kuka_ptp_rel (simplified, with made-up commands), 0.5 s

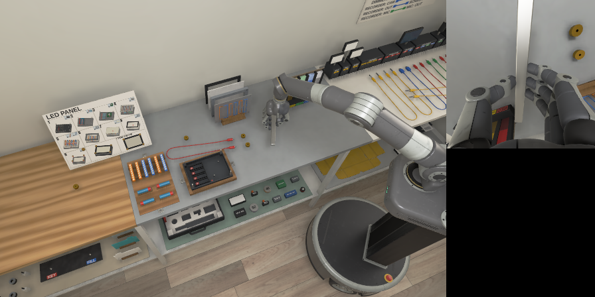R joints -10 57 -38 74 16 71 -69, 718 -140 85, 1 -1 -100, 96 29 1, 16, tips 0 -20 175, 30 19 178, 0 19 178, -30 19 178. Torso joints 794. Base. Camera 571 852 1334, 22 -50 -84, -92 -40 0

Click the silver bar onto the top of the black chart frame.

PTP_REL {A1 -0.24, A2 -8.14, A3 -7.68, A4 6.84, A5 -1.83, A6 5.49, A7 10.22}
GRIP(0.8)
SET_torso({t1 -1.4})
